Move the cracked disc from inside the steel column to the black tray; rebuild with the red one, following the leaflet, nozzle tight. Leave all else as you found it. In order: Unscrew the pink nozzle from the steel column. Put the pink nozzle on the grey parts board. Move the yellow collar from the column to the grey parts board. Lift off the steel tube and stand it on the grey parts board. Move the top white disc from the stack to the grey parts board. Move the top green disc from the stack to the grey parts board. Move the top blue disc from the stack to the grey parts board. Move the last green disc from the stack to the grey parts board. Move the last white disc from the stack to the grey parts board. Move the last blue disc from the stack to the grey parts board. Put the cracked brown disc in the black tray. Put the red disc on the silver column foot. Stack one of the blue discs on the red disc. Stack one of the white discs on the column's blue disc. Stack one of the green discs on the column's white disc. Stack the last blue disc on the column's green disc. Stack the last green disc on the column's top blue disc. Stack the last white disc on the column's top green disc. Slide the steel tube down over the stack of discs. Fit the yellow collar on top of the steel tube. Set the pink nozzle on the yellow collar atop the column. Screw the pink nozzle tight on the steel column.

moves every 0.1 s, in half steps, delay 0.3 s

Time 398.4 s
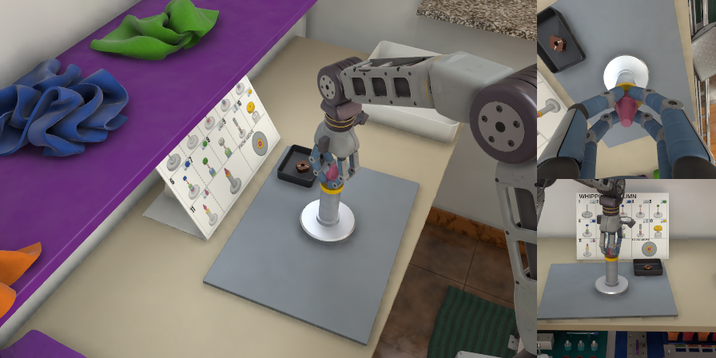C545 R533694453500600500570500428004t519490645i518510646m482510645r482489645e581596380

R498498501500492500500t499489501i500510500m500510501r500490501
R498498501500492500500t499489502i500510501m500511502r500489502
R501500502500484500500t500490501i500510501m500511501r500490501
R500500500500446500500t500497501m500508501r500496501
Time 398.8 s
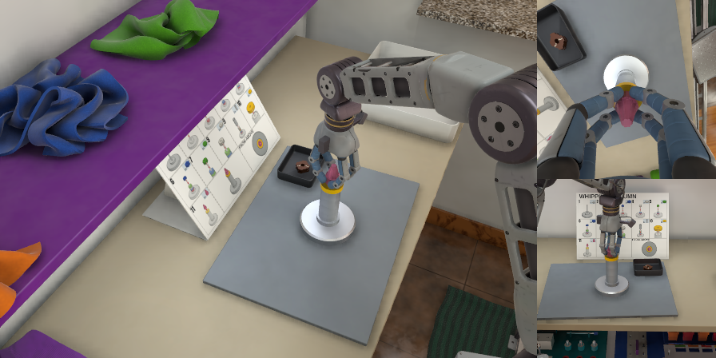C545 R533694453500600500572500431009t519488645i518513646m482512645r482488645e581596380

R500500500500404500500i500502500m500502500
R500500500501382502500t500502500i500499500m500499500r500501500
R500500500500378503500m500498500
R500500500498378501500
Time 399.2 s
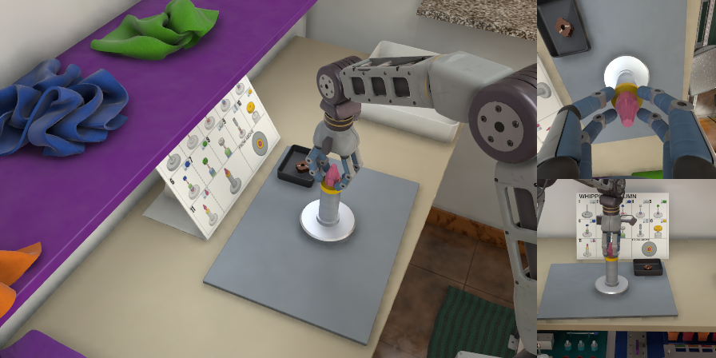C545 R533694453500600500589500453030t518477647i518523647m482524647r482477647e581596380

R500502500500378500500
R500500500500378500500
R500500500498378501500
R500500500498378501500
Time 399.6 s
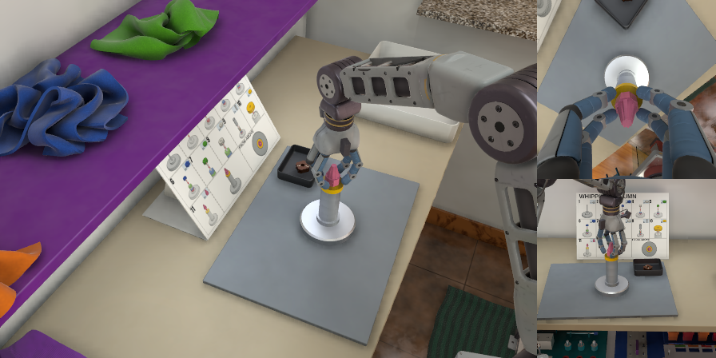C545 R533694453500600500592500539027t518479647i518522647m482522647r482478647e581596380

R500500500500378503500
R500500500501376502500
R500500500500376500500
R502500499500378500500
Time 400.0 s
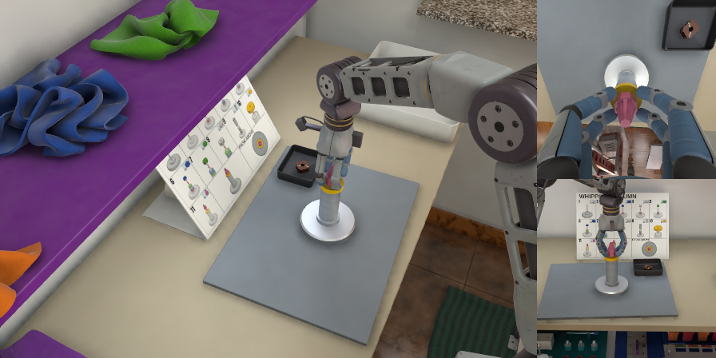C545 R533694453500600500527500596027t518479647i518522647m482522647r482478647e581596380

R500500500498378501500
R500500500498378501500
R500500500500378500500
R500500500500378500500
